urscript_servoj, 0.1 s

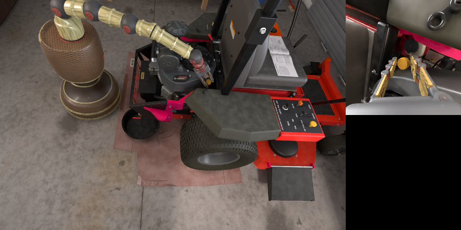R joints 20 78 4 24 18 45 -141, 987 -275 666, 53 4 -85, -78 -36 -50, 41. Torso joints 18. Camera 613 -1182 1727, 10 51 -86, 99 -1 11
servoj([0.3411, 1.3696, 0.0643, 0.4209, 0.3134, 0.7903, -2.4629])
rq_move(177)
set_torso([0.018])

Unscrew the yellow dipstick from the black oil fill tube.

servoj([0.3400, 1.3730, 0.0689, 0.4103, 0.3150, 0.7927, -2.5741])
rq_move(201)
